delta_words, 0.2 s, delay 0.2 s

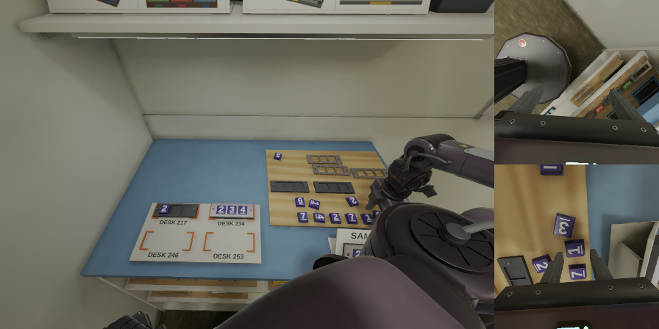R 418 589 338, 0 100 0, -5 0 -100, 44. L -209 612 6, -12 99 0, -62 -7 78, 110. Base. Head -34 46. Camera 642, 0 72 69, 100 0 0

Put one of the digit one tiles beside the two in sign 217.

R right 1 down 25 away 4 ccw 1 L away 1 tipaway 0
